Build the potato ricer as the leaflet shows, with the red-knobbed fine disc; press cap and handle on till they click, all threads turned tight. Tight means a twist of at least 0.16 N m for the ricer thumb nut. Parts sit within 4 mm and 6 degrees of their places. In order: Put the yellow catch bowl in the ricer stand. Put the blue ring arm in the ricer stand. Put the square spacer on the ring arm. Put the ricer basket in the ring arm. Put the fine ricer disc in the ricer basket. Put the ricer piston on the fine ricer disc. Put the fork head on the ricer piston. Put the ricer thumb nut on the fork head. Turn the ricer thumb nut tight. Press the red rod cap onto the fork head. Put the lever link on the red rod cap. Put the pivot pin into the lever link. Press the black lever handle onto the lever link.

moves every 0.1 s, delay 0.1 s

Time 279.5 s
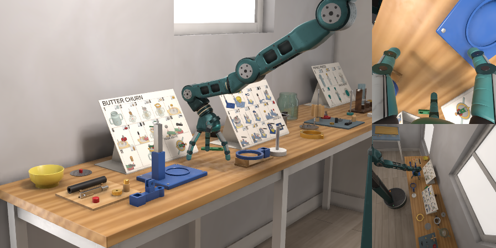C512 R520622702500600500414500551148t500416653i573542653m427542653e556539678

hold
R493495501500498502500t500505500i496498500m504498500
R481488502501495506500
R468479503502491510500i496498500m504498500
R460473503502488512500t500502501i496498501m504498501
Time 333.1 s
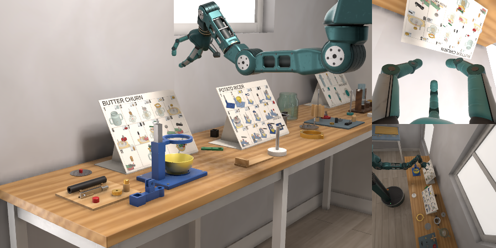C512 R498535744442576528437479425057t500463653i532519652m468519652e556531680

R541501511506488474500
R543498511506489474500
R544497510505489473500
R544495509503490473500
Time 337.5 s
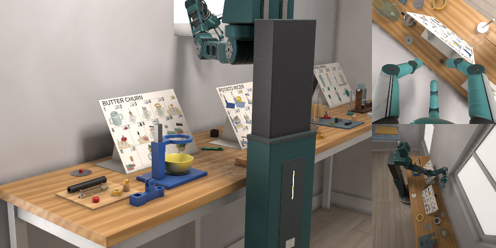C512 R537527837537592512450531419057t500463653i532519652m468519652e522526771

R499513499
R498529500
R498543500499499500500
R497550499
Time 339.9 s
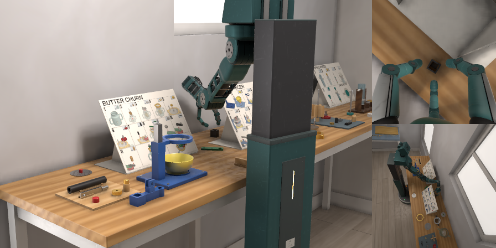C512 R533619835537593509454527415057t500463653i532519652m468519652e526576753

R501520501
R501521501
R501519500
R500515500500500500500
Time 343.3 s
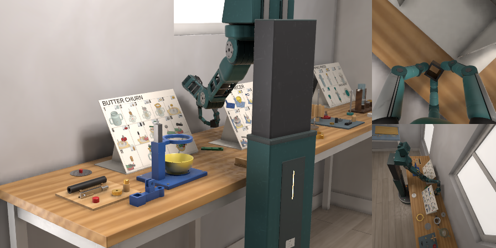C512 R533615835537593509454527415031t500479652i522513652m478513652e526576753

R493459494503498501500
R491453491504497501500t500508497i487494494m513493494
R488449490504497501500
R487449489504497501500
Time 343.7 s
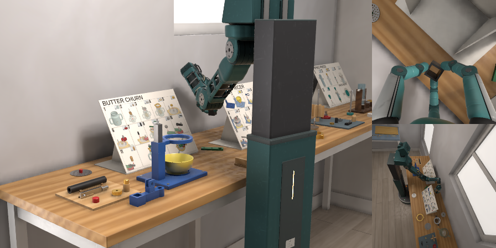C512 R529596832535592516457531415031t500479652i522513652m478513652e524576752

R486449489505496501500
R484450487506496502500
R481452484506496502500
R479454482506495502500
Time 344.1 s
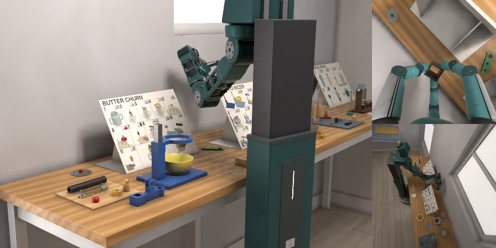C512 R522575826531591526461537416031t500479652i522513652m478513652e519573752

R476457480508495502500
R473460477509494502500
R469466473510493503500i487494495m513494495
R466472471511493503500i487494495m513494494
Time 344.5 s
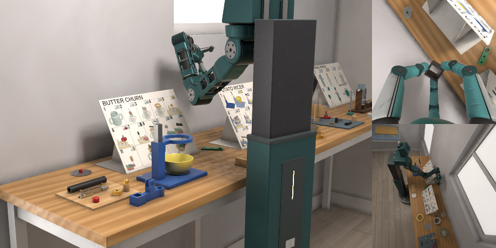C512 R511558817524588541467547418031t500479652i522513652m478513652e511571749

R463481469512492503500i487494495m513494494
R464488470512491504500i487494494m513494494
R471495475511492503500i487494494m513494494
R479498482509494502500i487494494m513494494
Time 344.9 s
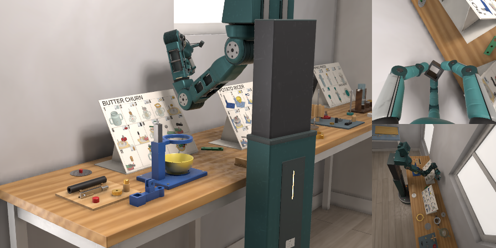C512 R496552805514580558474560424031t500479652i522513652m478513652e503576738

R489500491i487494495m513494495
R497500498501499501500i487494495m513494495
Ri487494495m513494494
Ri487494494m513494494
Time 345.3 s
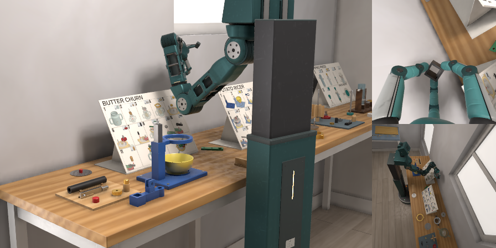C512 R493552803511578562476562426031t500479652i522513652m478513652e503578735

Ri486494494m513494494
R500496499i486494494m513494494e500496500
R500488499i487494495m513494494e500488500
R500479500i487494495m513494494e499480500
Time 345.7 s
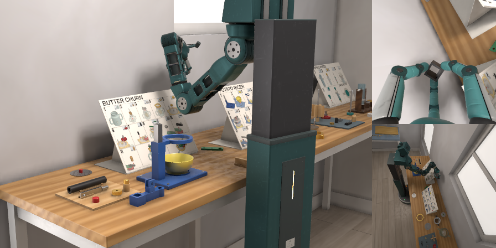C512 R493550803511578562476562426031t500479652i522513652m478513652e502576735

R500474500i487494495m513494494e498475502
R500475500i486494494m513495494e499476502
R500476500i486494494m513495494e499477501
R500478500i486494494m513495494e500478500
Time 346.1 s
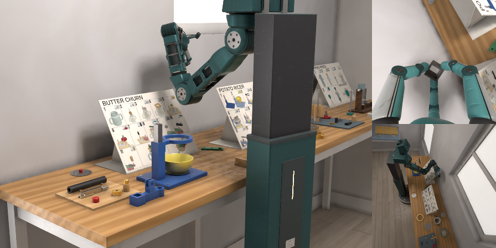C512 R493539803511578562476562426031t500479652i522513652m478513652e502565736

R500479500i486495494m514495494e500479500
R500483500i486495494m514495494e502482498
R500490500i486495494m514495494e503488497
Ri486495495m514495494
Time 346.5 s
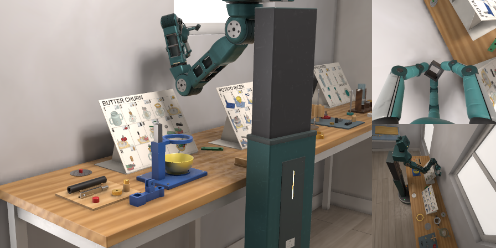C512 R493532803511578562476562426031t500479652i522513651m478513652e502558735

Ri486495495m514495494
Ri486495494m514495494
R500499500i486495494m514495494
Ri486495494m514495494
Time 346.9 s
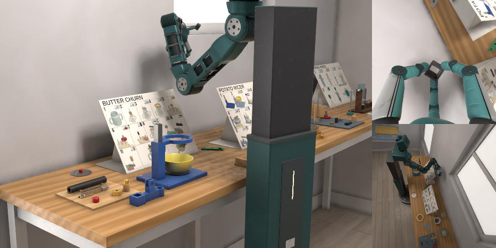C512 R493532803511578562476562426031t500479652i522513652m478513651e503558735

Ri486495494m514495494 B497500502
Rt500507497i486495494m514495494 B488500507
Ri486495494m514495494 B476500515
Ri486495494m514495494 B465499522
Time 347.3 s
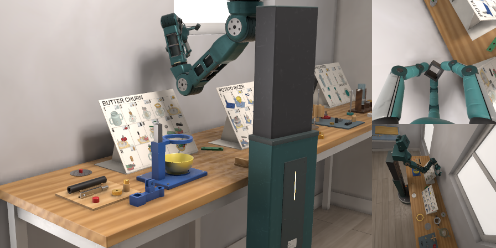C512 R493533799511578561477562425031t500479652i522513651m478513651e504558730

R503496494i486495495m514495494 B455499529
Ri486495495m514495494 B446498533
Ri486495495m514495494 B439498537
Ri486495494m514495494 B434498539
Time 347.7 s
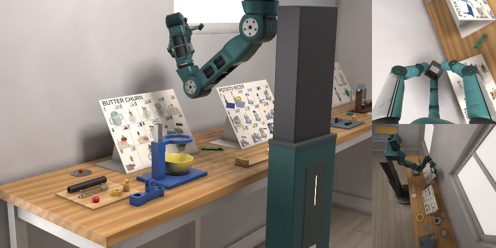C512 R496532774504578562484562423031t500479652i522513652m478512651e513558708

Ri486495494m514495494 B432498540
Ri486495494m514495494 B432497542
Ri486495494m514495494 B435497541
Ri486495494m514495494 B439498536
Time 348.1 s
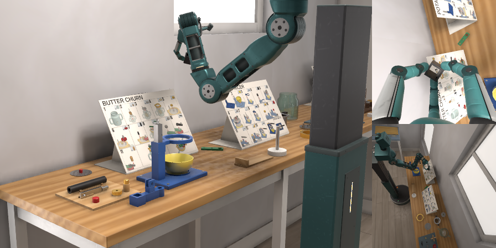C512 R503532744497578563494562422031t500479652i522513651m478512651e528558680

Ri486495494m514495494 B445498531
Ri486495494m514495494 B454499527
Ri486495494m514495494 B464499522
Ri486495494m514495494 B475499515
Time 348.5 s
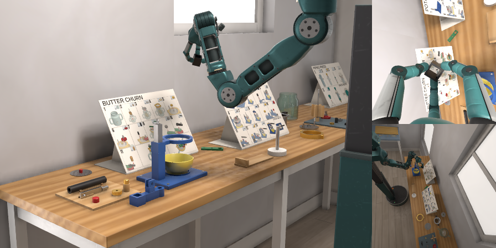C512 R512531724491578562500563422031t500479652i522513651m478512651e541558663

R497502503i486495494m514496494 B487500508
Ri486495494m514496494
Ri486495494m514496494
Ri486495494m514496494
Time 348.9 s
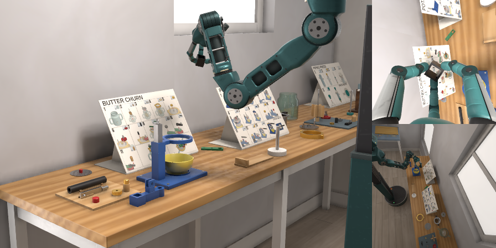C512 R512532721491578562501562422031t500479652i522513651m478512651e543558660

Ri486495494m515496494
Ri486495494m515496494
Ri486495494m515496494
Ri486495494m515496494
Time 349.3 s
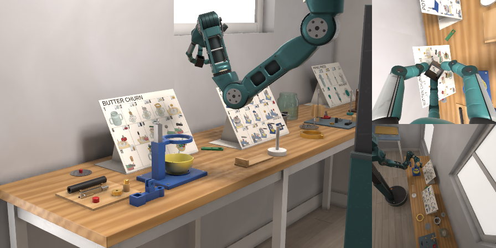C512 R513532721491578562501562422031t500479652i522513651m478512651e543558660

Ri486495494m515496494
Ri486495495m515496494
Ri486495495m515496494
R499501497500499500500i486495495m515496494
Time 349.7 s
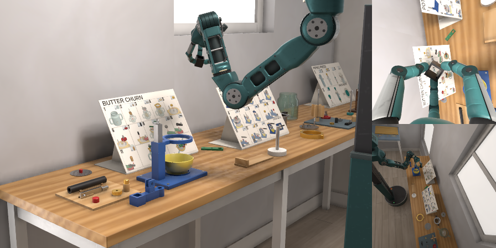C512 R512532721491578562501562422031t500479652i522513652m478512651e543558660

R494505489499497498500i485495494m515496494
R487511480498494496500i485495494m515496494
R480517471496491494500i485495494m515496494
R476520465495489493500i485495494m515496494
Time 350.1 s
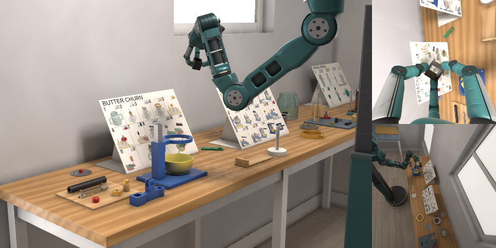C512 R507536713490580559511560420031t500479652i522513652m478512651e543559655

R475521463495488492500i485495494m515496494
R475522462496487492500i485495494m515496494
R475522462495487492500i485495494m515496494
R475521462495488493500i485495494m515496494
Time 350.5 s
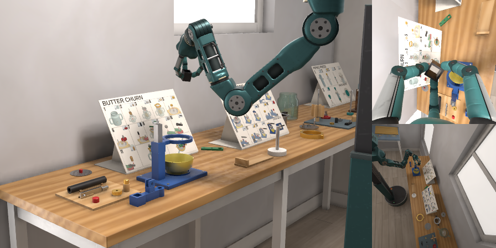C512 R497545697490585552532552421031t500479652i522513652m478512651e542562646

R474522462495488493500i485495494m515496494
R474522462495487492500t500506498i485495494m515496494
R474522462495487492500i485495494m515496494
R475521463495488493500i485495494m515496494
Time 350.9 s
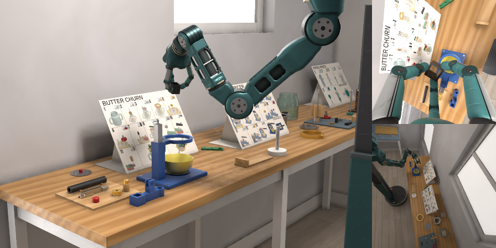C512 R486555681491589544551542425031t500478652i522513652m478512651e541562638

R475521463495488493500i485495494m515496494
R475521463495488493500i485495494m515496494
R475521463495488493500i485495494m515496494
R477519466495489494500i485495494m515496494
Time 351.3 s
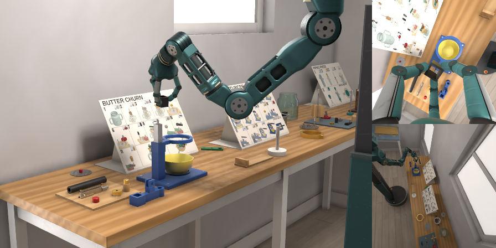C512 R475564665495593537567530433031t500478652i522513652m478512651e539560632

R482515474496491495500i485495494m515496494
R488510482497494497500i485495494m515496494
R494504491499497499500i485495494m515496494
Ri485495494m515496494
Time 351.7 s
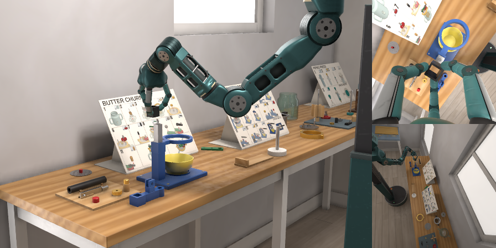C512 R470569656497594533575524438031t500478652i522513652m478512651e538558629

Ri485495494m515496494
Ri485495494m515496494
Ri485495494m515496494
Ri485495494m515496494
R503501504i485495494m515496494
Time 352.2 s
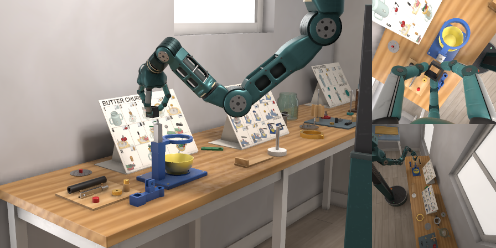C512 R470569656496594533575524439031t500478652i522513652m478512651e538559629

R508503509500500501500i485495494m515496494
R511505512i485495494m515496494
R510504512500499501500i485495494m515496494
R507506508i485495494m515496494
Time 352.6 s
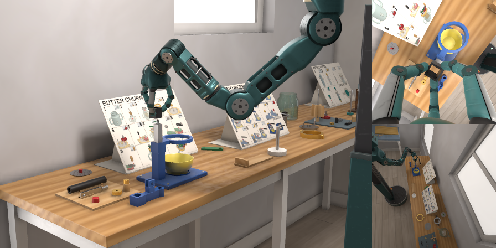C512 R473570661495594533575525439031t500478652i522513652m478512651e541562632

R503510503i485495494m515496494
R501513500i485495494m515496494
R500512500i485495494m515496494
R500510500i485495494m515496494
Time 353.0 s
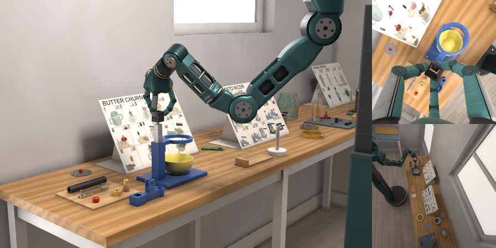C512 R474575662495594533575525439031t500478652i522513651m478512651e543564632

R500508500i485495494m515496494
R500507500i485495494m515496494
R500506500i485495494m515496494
R500505500i485495494m515496494
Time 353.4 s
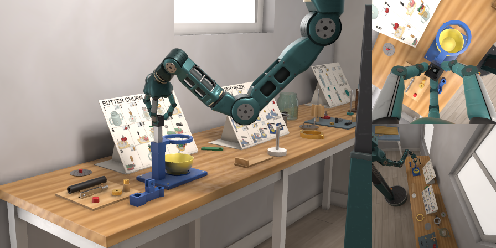C512 R474578662495594533575525439031t500478652i522513651m478512651e545566632

Ri485495494m515496494
Ri485495494m515496494
Ri485495494m515496494
Ri485495494m515496494
R500505500i485495494m515496494
R500514500i485495494m515496494
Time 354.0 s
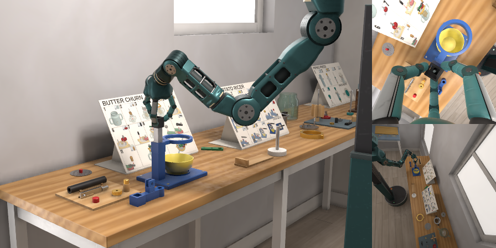C512 R474579662495594533575525439031t500478652i522513651m478512651e545566632

R500521500i485495494m516496494
R500523500i485495494m516496494
R501521500i485495494m516496494
R501516500i485495494m515497494
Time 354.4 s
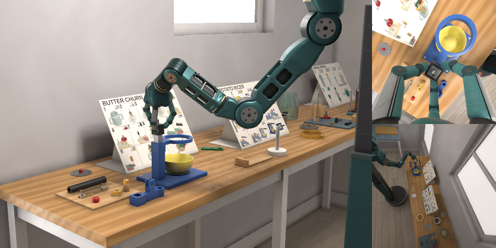C512 R474588662495594533575525439031t500478652i522513651m478512652e549569632

R500511500i485495494m516497494
R500508500i485495494m516497494
R500505500i485495494m516497494
Ri484495494m516497494
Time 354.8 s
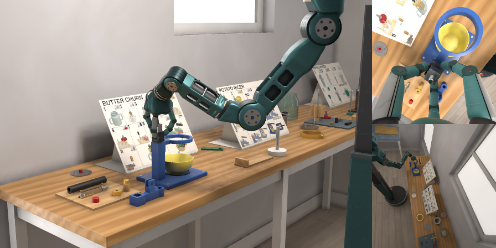C512 R474592662495594533575525439031t500478652i522513651m478512651e550570632

R500502500i485495494m516497494
Ri485495494m516497493
Ri485495494m516497493
Ri486496495m514496494
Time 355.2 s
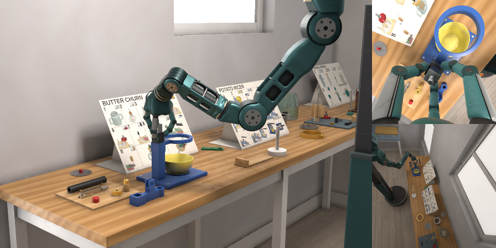C512 R474592661495594533575525439031t500478652i522513652m478512651e550570632

Rt500503499i493498498m507498498
Rt500499500i500500501m500500501
Ri501500500m499500500
Rt500498500i501501500m499501500
Rt500498500i501501499m498501500
Rt500497500i502501500m497502500
